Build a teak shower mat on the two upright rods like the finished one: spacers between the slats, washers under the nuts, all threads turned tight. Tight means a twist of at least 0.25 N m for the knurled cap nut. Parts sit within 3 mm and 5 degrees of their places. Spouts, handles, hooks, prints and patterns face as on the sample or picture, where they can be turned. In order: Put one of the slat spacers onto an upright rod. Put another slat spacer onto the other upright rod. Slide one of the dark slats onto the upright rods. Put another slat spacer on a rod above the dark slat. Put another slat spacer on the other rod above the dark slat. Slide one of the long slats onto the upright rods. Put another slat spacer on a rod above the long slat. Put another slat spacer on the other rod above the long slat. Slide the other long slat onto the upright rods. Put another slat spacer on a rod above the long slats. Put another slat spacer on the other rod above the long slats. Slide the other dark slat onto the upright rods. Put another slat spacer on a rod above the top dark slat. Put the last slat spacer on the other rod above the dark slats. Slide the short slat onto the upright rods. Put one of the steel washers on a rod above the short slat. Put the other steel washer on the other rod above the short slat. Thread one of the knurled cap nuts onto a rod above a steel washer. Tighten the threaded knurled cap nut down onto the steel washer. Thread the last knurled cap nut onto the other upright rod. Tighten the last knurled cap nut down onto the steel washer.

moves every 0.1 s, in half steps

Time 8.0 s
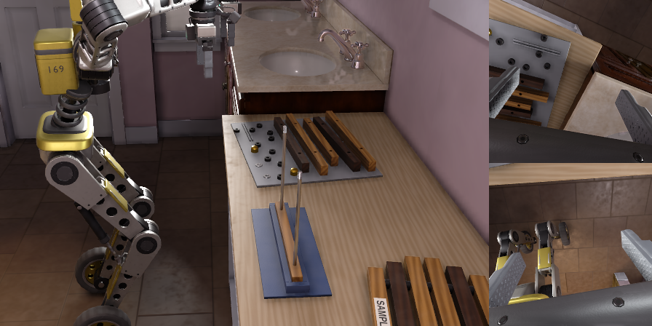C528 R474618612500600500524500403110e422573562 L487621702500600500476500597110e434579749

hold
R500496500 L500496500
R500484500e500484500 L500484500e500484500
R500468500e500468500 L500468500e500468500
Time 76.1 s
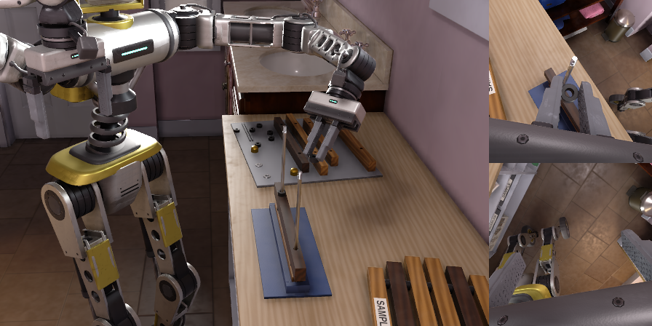C528 R434591454500600500438500421110e363545464 L535626497456571445422500562019e536589596

L486482475
L494490488499502502500
L498496493
hold
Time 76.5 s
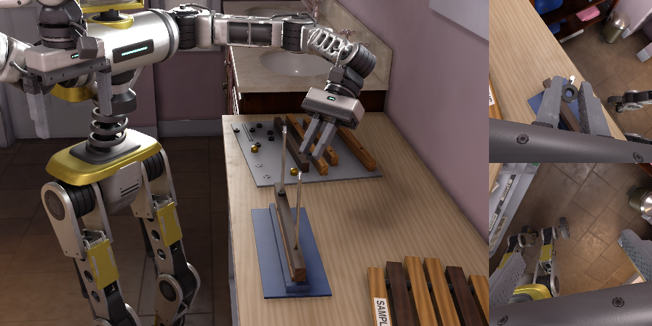C528 R434591454500600500438500421110e363545464 L533623494455571445423500564019e535588592

L500500500
hold
hold
L487508491
L477516481
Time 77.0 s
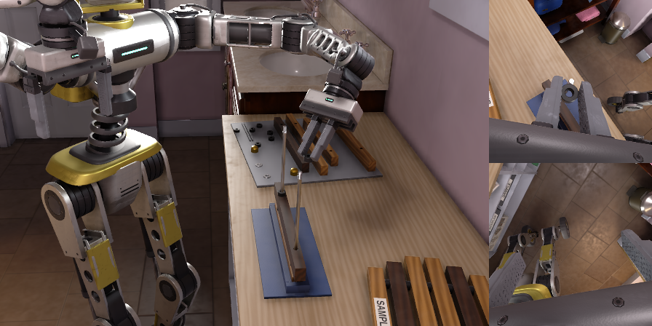C528 R434591454500600500438500421110e363545464 L532624492455570446423500564019e535588591

L475518477
L480514483
L489514492
L495514496
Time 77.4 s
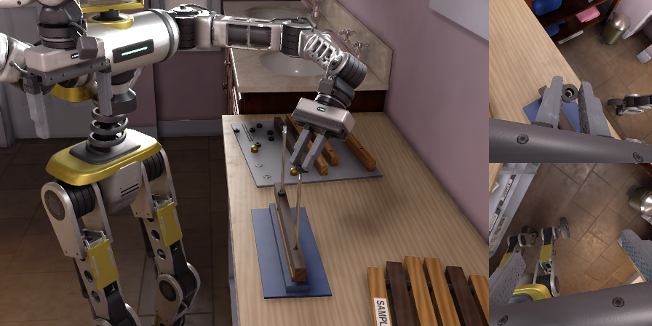C528 R434591454500600500438500421110e363545464 L528627489455570445423500564019e535590589

L498514499
L501518498
L501534498
L500552500e498520499
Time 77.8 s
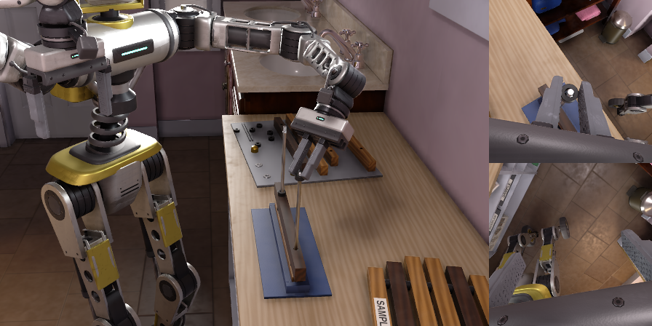C528 R434591454500600500438500421110e363545464 L528633489455571446423500564019e534592588

L500572500e497528498
L500586500
L500594500
L502594501
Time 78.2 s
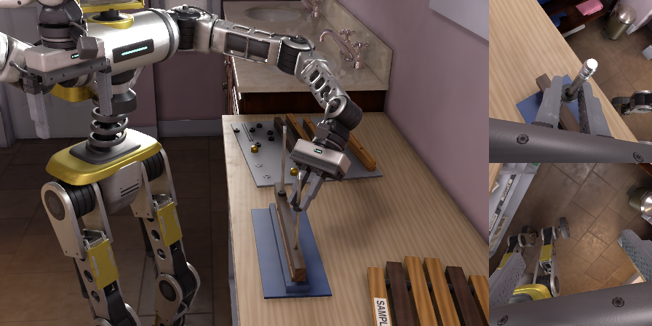C528 R434591454500600500438500421110e363545464 L528652489454570446423500564019e533600587

L500590500
L499586502
L500574500
L500560500
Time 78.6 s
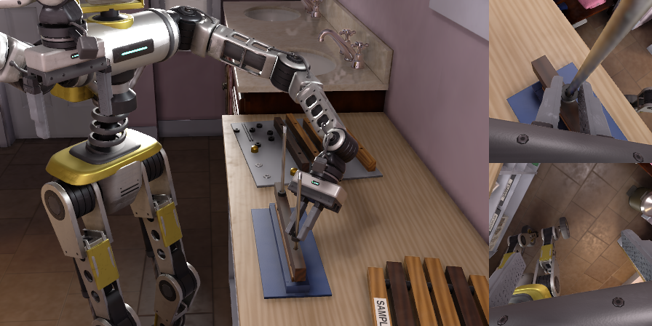C528 R434591454500600500438500421110e363545464 L528670489454570446423500564019e530610584

L500540500
L500526500
hold
L500504500
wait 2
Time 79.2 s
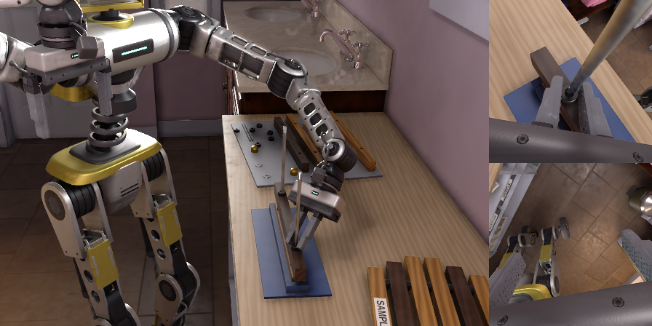C528 R434591454500600500438500421110e363545464 L528674489455570445423500564019e528614583

L500502500501500498515
hold
L500500500
hold
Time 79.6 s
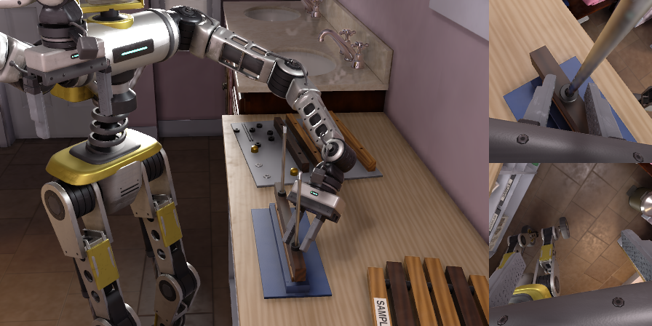C528 R434591454500600500438500421110e363545464 L528674489455571446423500564034e528613583

hold
hold
L509490512
L521480525
L536468546501498498500
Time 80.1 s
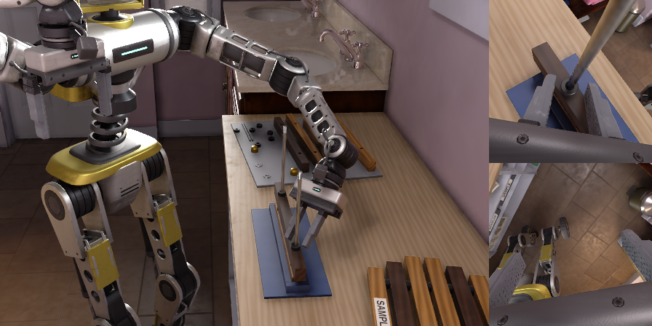C528 R434591454500600500438500421110e363545464 L530672491455571446423500564034e530612586

L541464565504494498500
L541466582509490494500
L538474593513484492500e521454590
L536478596514482491500e513452594
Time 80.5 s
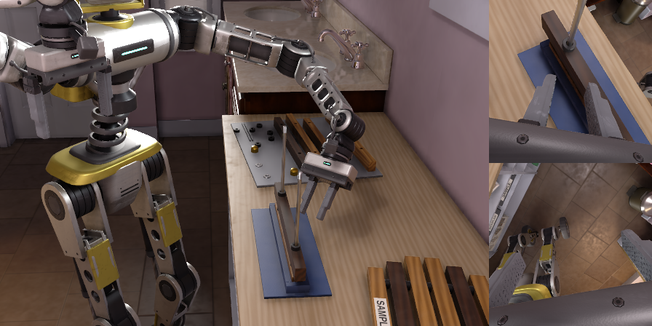C528 R434591454500600500438500421110e363545464 L539665508463576447418500557034e535604603

L534484599514482491500e504458592
L530486601516482492500e496462589
L530488601516480492500e490468584
L529492603516480492500e484470583
